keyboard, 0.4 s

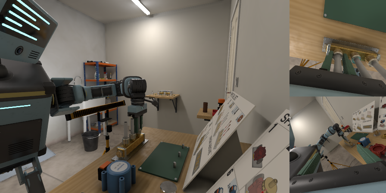R -421 47 241, 65 7 76, 68 39 -62, 110. L -32 245 678, 1 100 0, -44 0 -90, 29. Camera 324, 0 13 99, 100 0 0

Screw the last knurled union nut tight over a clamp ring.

L> e42 x9
